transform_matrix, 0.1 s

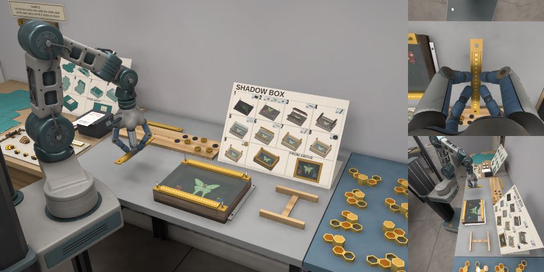R 374 133 114, 0 1 -100, 50 87 1, 25, tips 0 -22 155, 22 0 155, 0 21 156, -23 0 155. Base. Camera -345 -940 846, 62 62 -48, 69 -72 -4
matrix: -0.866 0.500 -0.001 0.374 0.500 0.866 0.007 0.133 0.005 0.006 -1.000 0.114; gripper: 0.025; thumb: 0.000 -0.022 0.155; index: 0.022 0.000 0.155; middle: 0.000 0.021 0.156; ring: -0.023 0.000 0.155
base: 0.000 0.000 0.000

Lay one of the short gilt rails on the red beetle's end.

matrix: -0.865 0.501 -0.001 0.385 0.501 0.865 0.000 0.071 0.001 -0.001 -1.000 0.114; gripper: 0.010; thumb: 0.000 -0.012 0.150; index: 0.005 0.000 0.147; middle: 0.000 0.004 0.147; ring: -0.007 0.000 0.147
